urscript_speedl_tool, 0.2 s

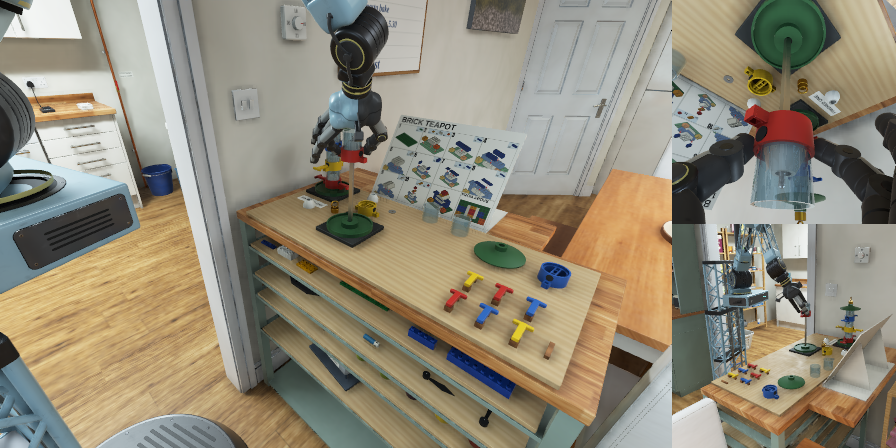R 43 218 801, 0 83 56, -100 1 0, 51, tips 0 -38 175, 30 95 176, 0 36 177, -30 95 176. Camera 471, 0 48 88, 100 -1 0

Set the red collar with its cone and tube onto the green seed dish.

speedl(in_tool([0.097, -0.003, 0.147, 0.00, 0.00, 0.00]), a=5)
rq_move(195)
set_thumb([0.000, 0.000, 0.000])
set_index([0.000, 0.000, 0.000])
set_middle([0.000, 0.000, 0.000])
set_ring([0.000, 0.000, 0.000])
